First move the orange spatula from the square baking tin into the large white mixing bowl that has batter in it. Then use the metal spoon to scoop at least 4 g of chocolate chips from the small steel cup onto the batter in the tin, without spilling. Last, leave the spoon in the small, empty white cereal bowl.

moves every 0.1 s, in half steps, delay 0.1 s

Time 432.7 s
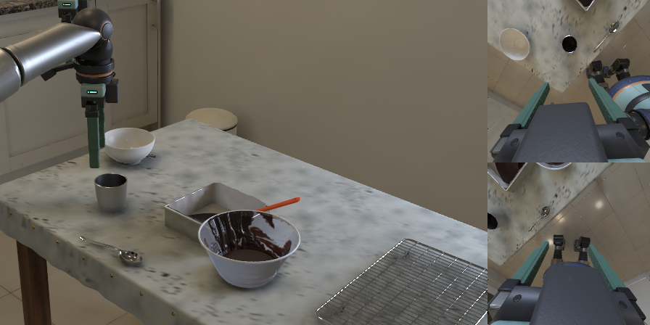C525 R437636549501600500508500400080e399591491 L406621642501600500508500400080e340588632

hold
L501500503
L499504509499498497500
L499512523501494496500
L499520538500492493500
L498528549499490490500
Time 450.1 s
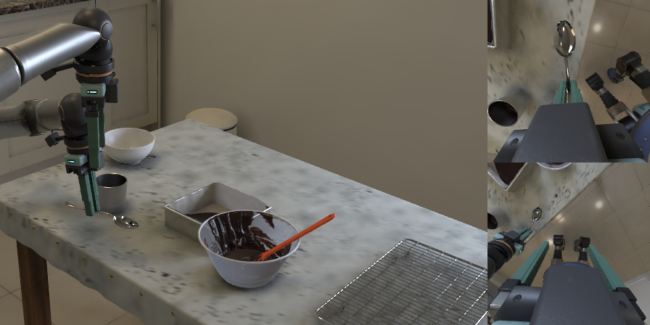C525 R437637549501600500508500400080e399591490 L423690594510599497466501406008e381658649

L482474498505468518500e522468493
L485478497503468517500e521472490
L488478497502468518500e516470494
L489480498500468517500e511468495
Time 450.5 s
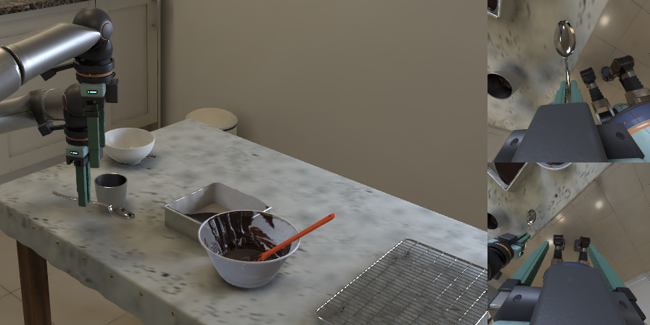C525 R438637549501600500508500400080e399591491 L419685593497600501490501401008e385651648

L492478497500468517500e511466495
L495480497498468518500e509474497
L497480498498468518500e503474495
L498480499498468518500e501472498
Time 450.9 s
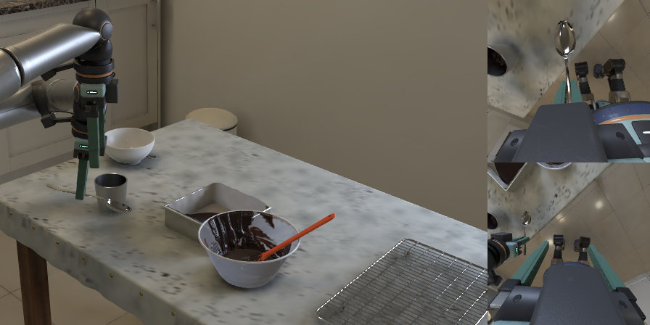C525 R438636549501600500508500400080e399591491 L418680593483598498514500401008e387644647

L502480501496468517500e497474501
L505480503494468516500e493476503
L506480506494468516500e489474505
L506480506494470516500e489478505
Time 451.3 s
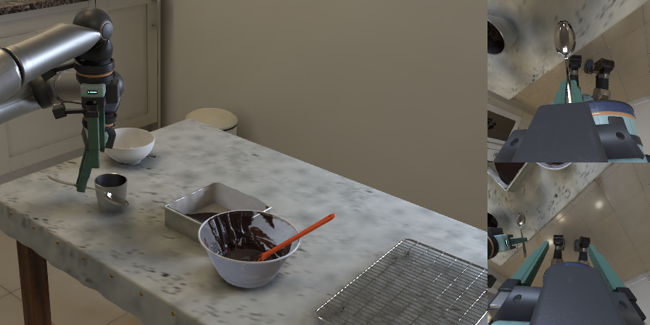C525 R438637549501600500508500400080e399591491 L418676593472595489538500407008e386639647

L506484506494474513500e489484505
L504490505496482507500
L503494502498490503500
L502496501499496502500
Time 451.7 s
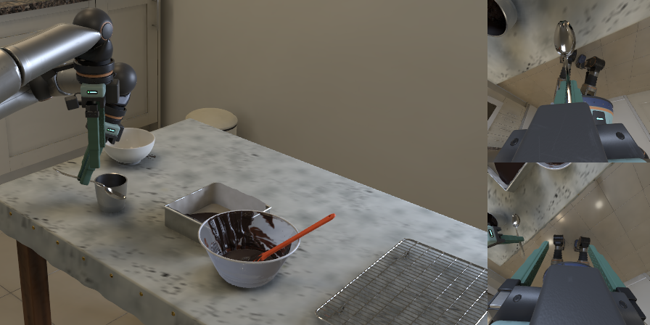C525 R437637549501600500508500400080e399591491 L419673594467592480553500415008e384637648

hold
hold
L502498501499496502500
L503496502497490505500
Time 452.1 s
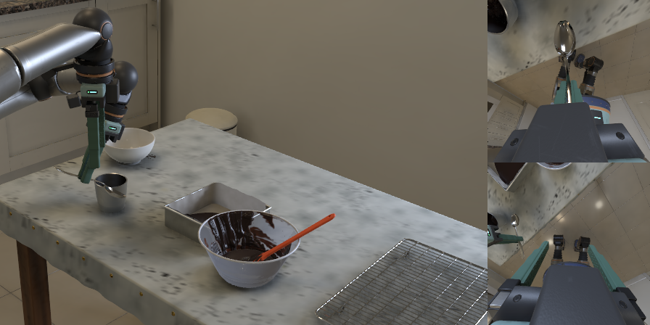C525 R437636549501600500508500400080e399591491 L419672595467592479554500416008e384637648

L506494509493480510500
L510490514492472512500
L512488515489468512500
L513488516487468513500
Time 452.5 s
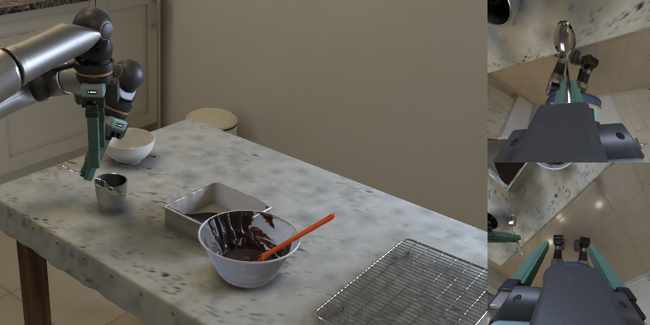C525 R437637549501600500508500400080e399591491 L421670597465588469567501426008e382638649

L513488521487466513500
L513488523488466511500
L514490526486466510500
L513490528484466509500
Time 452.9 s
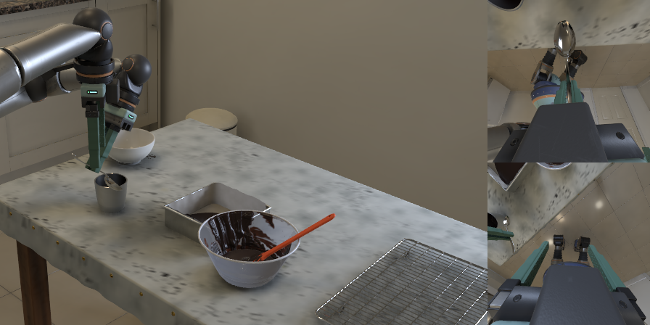C525 R437636549501600500508500400080e399591491 L424668601467581451584501445008e378640652

L513490531484468509500
L512490532484468506500
L511492537484466506500
L509492537482466505500
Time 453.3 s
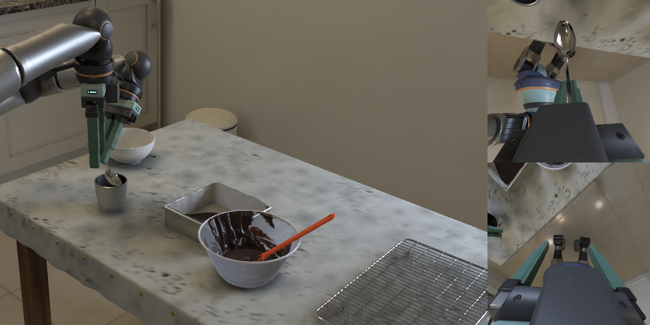C525 R438636549501600500508500400080e399591491 L427666608477572434595500467008e371642655

L508492539482466505500
L505492542483466503500
L504492544482466502500
L501494544481468499500
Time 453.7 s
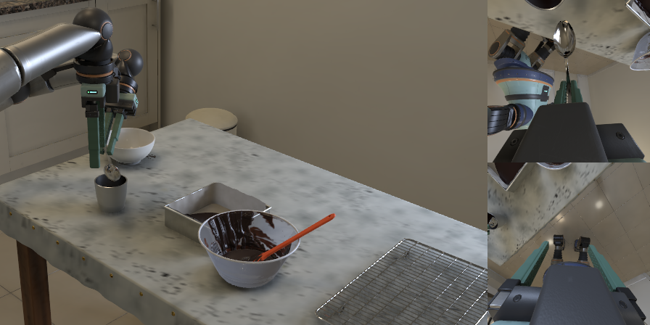C525 R438636549501600500508500400080e399591491 L428664617494562421600501493008e361644658

L500500546481468499500
L499508545479470498500
L499530538478480497500
L497548529478492497500
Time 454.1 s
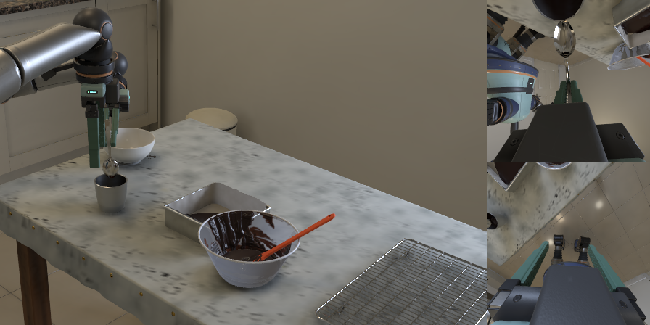C525 R437636549501600500508500400080e399591491 L428665627513549414599500516008e351646660

L497552519482498498500
L498546511489500498500
L499536504496500499500
L500530500500500500500
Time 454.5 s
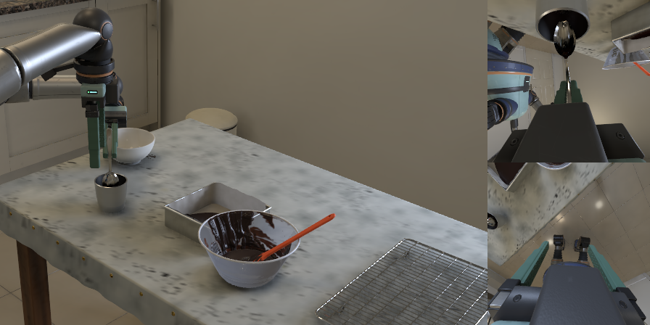C525 R437636549501600500508500400080e399591491 L427676631516538409599500517008e352648660

L501528496509500501500
L498528492517500504500
L501528488525500505500
L502528487533500505500
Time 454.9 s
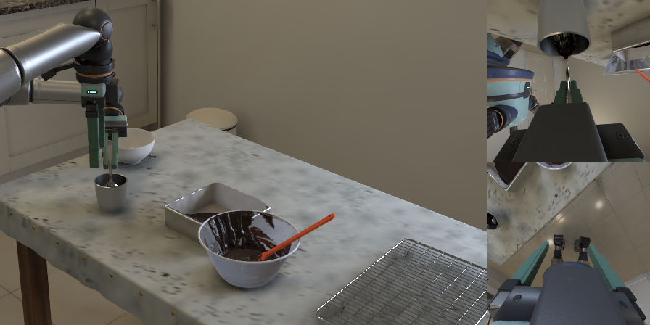C525 R437636549501600500508500400080e399591491 L427682630515546412598501517008e351648660

L502528487535500505500
L502528489537500506500
L502528489539500507500
L501526491539500507500
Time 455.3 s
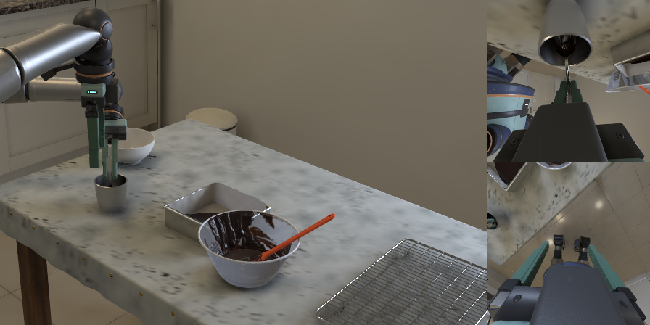C525 R437636549501600500508500400080e399591491 L428688627513568428598500518008e350647660

L501520491537502506500
L503516492536500507500
L501512491536500507500e518490498
Re502494497 L501506488534500506500e521488497
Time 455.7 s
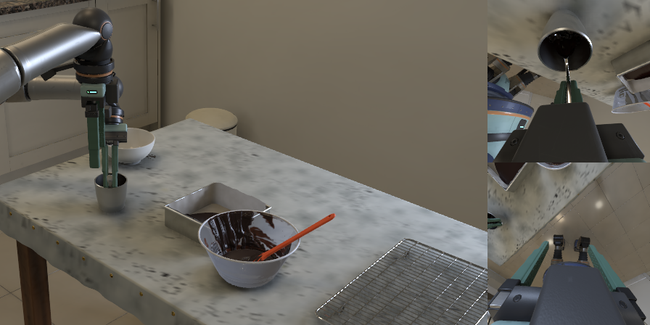C525 R437637549501600500508500400080e399590490 L428692625508586450598501518008e353646660

L502504487534500506500e528492495
Re500506500 L502506489537500506500e535494495
L502508489537502506500e537490491
L502508489537502506500e543492490
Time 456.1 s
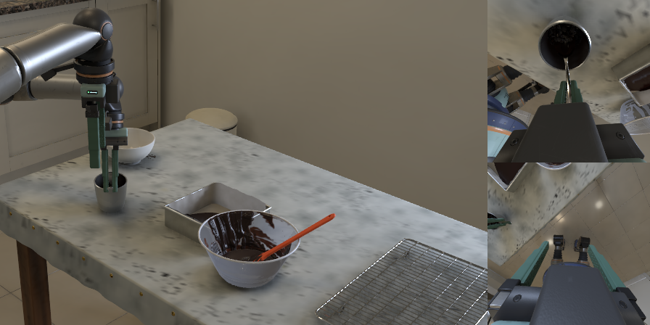C525 R438637549501600500508500400080e399591490 L429693622504597475598501518008e360644658

L501510491536500507500
L500512493536500507500
L501512496539500507500
L501512498537500506500
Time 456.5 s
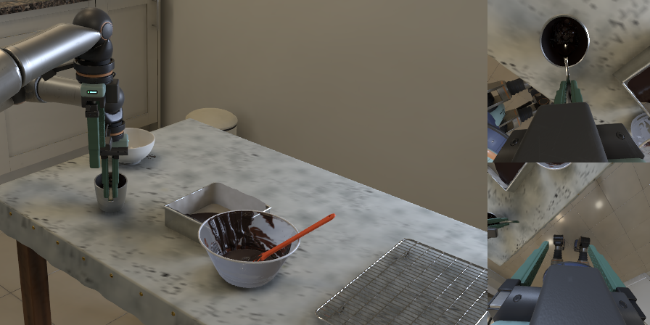C525 R437636549501600500508500400080e399591491 L429696620499600502598501518008e371643655

L500510500537500506500
L499504502534500506500
L500488500528500505500
L501474496521500505500e533476479
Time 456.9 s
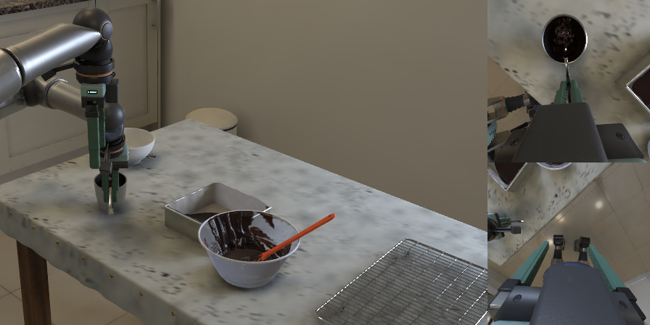C525 R437636549501600500508500400080e399591491 L429697620494596529598501518008e381641650

L501474496512500503500e520468485
L501482498506500502500
hold
L500496500
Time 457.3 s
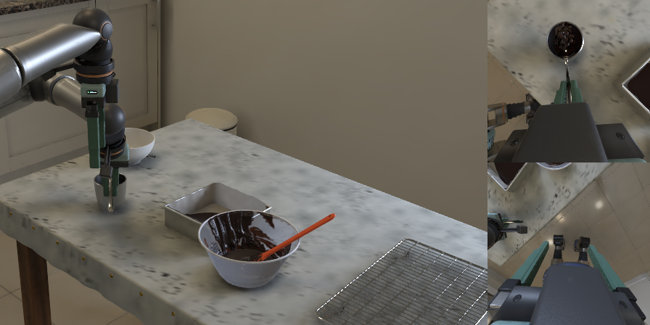C525 R438637549501600500508500400080e399591490 L429692620492593537598501518008e384637648

hold
hold
hold
L506500494503504499500
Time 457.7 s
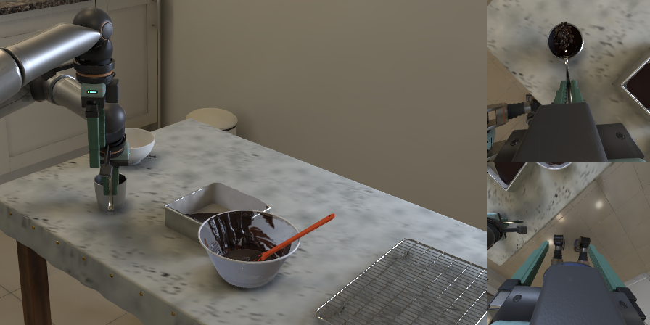C525 R438636549501600500508500400080e399591490 L429692620492593536598501518008e384637648

L517500490503508499500e516486487
L531502482502514501500e522478481
L544502474502520501500e532484474
L557502469504526501500e543492464
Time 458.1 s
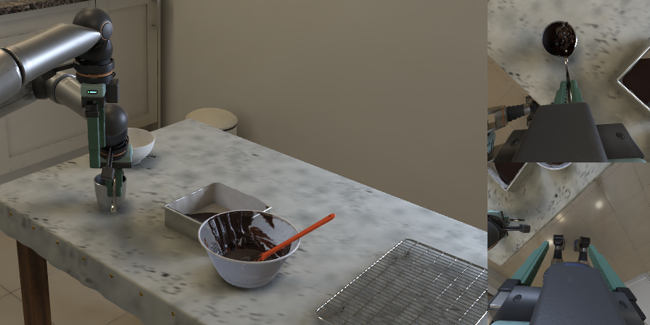C525 R437637549501600500508500400080e399591490 L434692617495592538599501510008e389634644

L568502464506530499500e547496459
L572504464506532499500e542494459
L574502465504532498500
L574502468504532498500
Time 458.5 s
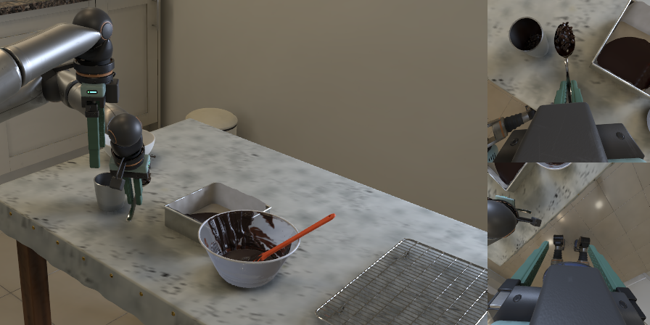C525 R437637549501600500508500400080e399591490 L449693609504591542599502488008e399633635

L574502468504534498500
L576502469505534496500
L574502473505532496500
L577502475504532498500
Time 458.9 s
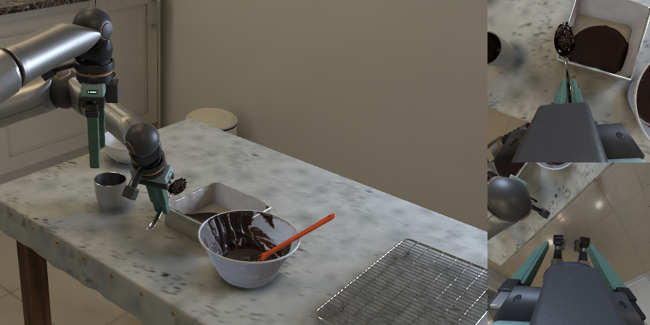C525 R438636549501600500508500400080e399591490 L465693603516589542593501464008e406634626

L576502477502532497500
L558502481492526490500
L538500487478520483500
L519498493469512482500
